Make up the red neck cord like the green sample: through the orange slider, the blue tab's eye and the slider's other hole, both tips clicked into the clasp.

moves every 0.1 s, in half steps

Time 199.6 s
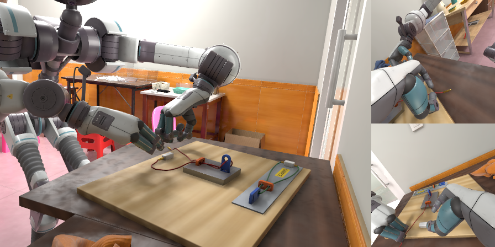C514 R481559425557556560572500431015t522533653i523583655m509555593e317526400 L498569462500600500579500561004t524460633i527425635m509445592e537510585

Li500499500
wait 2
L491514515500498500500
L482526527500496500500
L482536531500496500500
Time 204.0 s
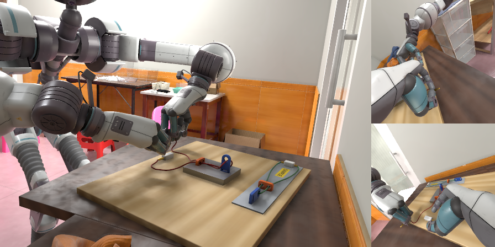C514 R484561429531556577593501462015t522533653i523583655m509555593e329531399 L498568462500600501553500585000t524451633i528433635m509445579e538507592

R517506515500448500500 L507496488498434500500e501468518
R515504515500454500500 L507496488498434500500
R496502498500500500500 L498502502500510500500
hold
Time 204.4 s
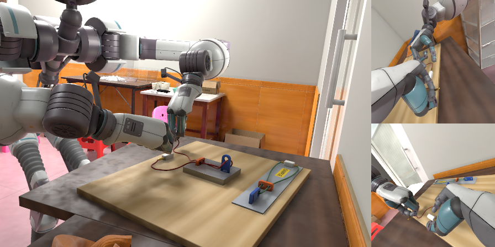C514 R485561431521556580597500475015t522533653i523583655m509555593e335535399 L499566460499600500518500598000t524451633i528433635m509445579e538502594

L500506504500532500500
hold
hold
R498500498 L498500498
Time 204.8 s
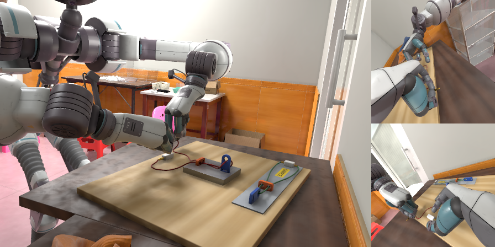C514 R485561430521556580597500475015t522533653i523583655m509555593e335535399 L499567461500600500536500593000t524451633i528433635m509445579e538503594

R498500498500500500500e500492498
Re498484496
R500500498e498478494
hold
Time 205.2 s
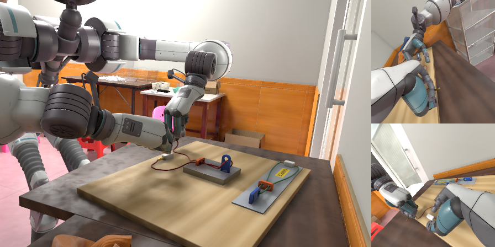C514 R484561430521556580597500475015t522533653i523583655m509555593e335532399 L498567461500600501537499593000t524451633i528433635m509445579e538503593

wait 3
R500500500
hold
hold
Re500492498
Re500474494
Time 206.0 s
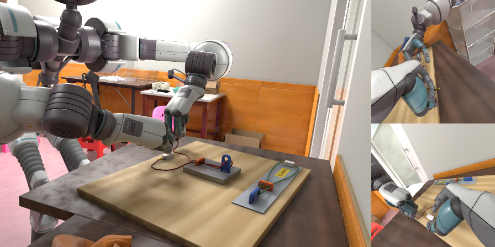C514 R485561430521556580597500475015t522533653i523583655m509555593e335531398 L498567461500600501536499593000t524451633i528433635m509445579e538503593

Re501456490
Re505446488
Re503448490
Re503454492
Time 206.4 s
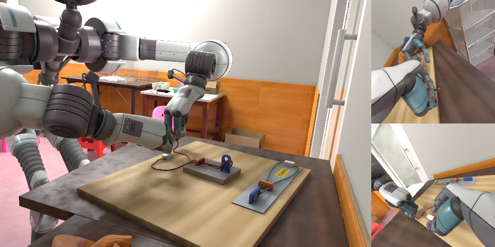C514 R485561430521556580597500475015t522533653i523583655m509555593e335522396 L499567461500600501536499593000t524451633i528433635m509445579e538503593

Re507452492
Re509448493
R498500500e508450495
Re506456496
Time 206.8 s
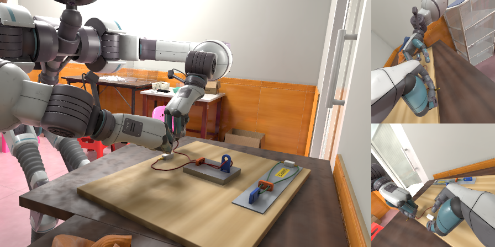C514 R485561430521556580597500475015t522533653i523583655m509555593e336512395 L499567461500600501536499593000t524451633i528433635m509445579e538503593

Re510456497
Re512454497 Lt501496498i500506497m500499500
Re516454497
Re514456499
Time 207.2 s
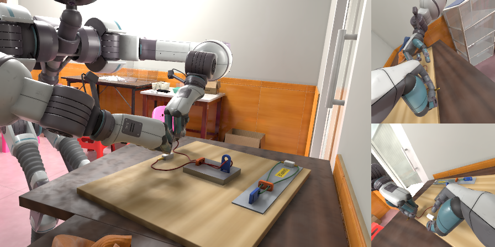C514 R484561430521556580597500475015t522533653i523583655m509555593e338503394 L498567461500600501536499593000t524452633i528434635m509444579e538503593

Re512456501
Re514456501
R500500498
R500502498e504482500
